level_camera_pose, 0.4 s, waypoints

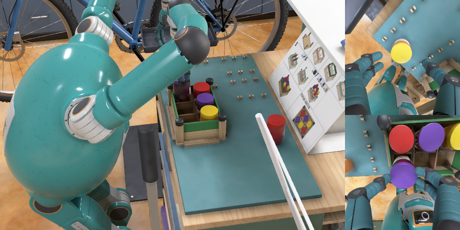R -3 895 1357, 0 100 -1, 13 -1 -99, 45, tips 0 -31 145, 12 31 146, -12 32 146. L -35 905 1574, 0 100 0, 79 0 -61, 76, tips 0 47 146, 12 -46 146, -12 -46 146. Base. Camera 1935, -2 62 79, 100 4 0
R499724589500600499513499401045t500500500i500500500m500500500 L491726643500600500579500439076t500500500i500500500m500500500 B500500500

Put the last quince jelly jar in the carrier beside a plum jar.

R499726589501600499513499401031t500529489i500477494m500475493 L491730643500600500579500439067t500495500i500505500m500505500
